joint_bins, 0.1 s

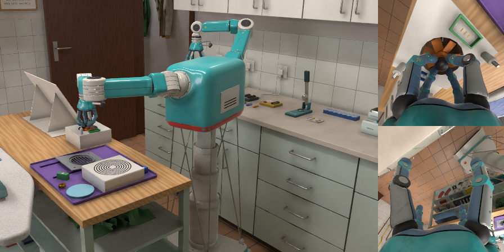R joints 0 126 15 112 -52 87 117, 326 -420 288, 0 0 -100, 0 100 0, 126, tips 0 -73 123, 72 0 123, 0 72 123, -72 0 123. L joints 65 75 -63 103 -90 85 -165, 453 373 87, 0 1 -100, -89 45 1, 23, tips 0 21 122, 18 0 123, 0 -16 123, -18 0 123. Torso joints 452. Base. Camera -953 1677 710, 51 -80 -32, -84 -54 1

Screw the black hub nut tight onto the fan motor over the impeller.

128 128 128 128 128 128 128 255 128 128 128 128 128 128 128 128 128 128 128 128 128 128 128 128 128 128 128 54 128 128 128 128 128 128 128 128 128 128 128 128 128 128 128 128
